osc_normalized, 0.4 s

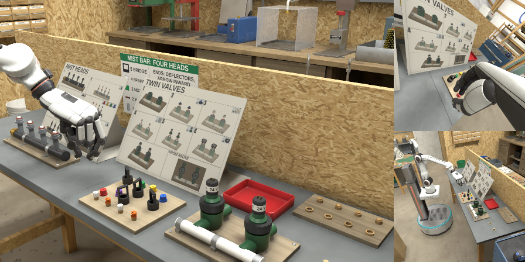R 529 -191 120, 3 0 -100, 70 -71 2, 18, tips 22 47 176, 34 85 178, 9 86 178, -14 57 91, -31 56 82. Base. Camera 95 -1225 581, 59 73 -35, 77 -63 0

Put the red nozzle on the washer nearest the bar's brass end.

[0.021, -0.389, -0.130, -0.004, 0.006, -0.102, 0.72, 0.000, 0.000, 0.000, 0.000, 0.007, 0.000, 0.000, 0.007, -0.001, 0.000, 0.001, 0.020, -0.001, 0.002, 0.016, 0.000, 0.000, 0.000]
